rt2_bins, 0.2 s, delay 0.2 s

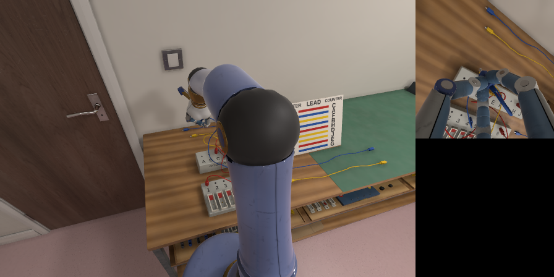R 595 11 1043, 44 -5 -89, 4 -100 7, 2, tips 0 -4 142, 12 3 145, -10 3 145. Base. Head -15 44. Camera 19 130 1509, 70 -19 -69, -26 -97 0

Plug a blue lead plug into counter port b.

0 121 123 110 94 143 147 228 128 128 128 128 128 127 128 128 127 128 128 128 128 128
